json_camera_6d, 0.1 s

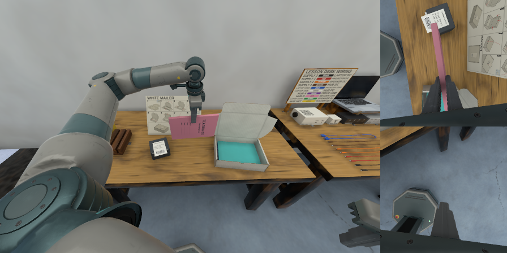R 452 328 365, 0 77 64, 85 34 -41, 0. L 17 -37 654, 0 65 76, -10 -76 64, 12. Base. Head 33 40. Camera 705, 0 -76 -65
{"right": {"position": [0.452, 0.328, 0.365], "rotation": [0.532, -0.547, 0.646, 0.847, 0.339, -0.410], "gripper": 0.000}, "left": {"position": [0.017, -0.037, 0.654], "rotation": [-0.995, 0.075, -0.070, -0.103, -0.758, 0.644], "gripper": 0.012}, "base": [0.000, 0.000, 0.000], "head": [0.569, 0.699]}

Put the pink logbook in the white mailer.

{"right": {"position": [0.452, 0.328, 0.365], "rotation": [0.532, -0.547, 0.646, 0.846, 0.340, -0.409], "gripper": 0.000}, "left": {"position": [0.090, -0.028, 0.668], "rotation": [-0.998, -0.037, 0.051, 0.060, -0.798, 0.599], "gripper": 0.000}, "base": [0.000, 0.000, 0.000], "head": [0.569, 0.699]}
